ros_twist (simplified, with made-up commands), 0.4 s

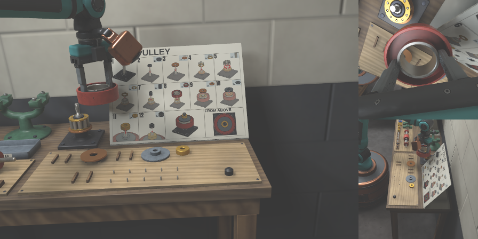R 717 152 179, 0 -1 -100, 100 -7 0, 72. Camera 195 -633 418, 69 63 -36, 66 -75 -5

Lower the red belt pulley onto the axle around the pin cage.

twist: {linear: {x: -0.035, y: 0.158, z: -0.027}, angular: {x: 0.00, y: 0.00, z: 0.00}}
gripper: {position: 0.062}
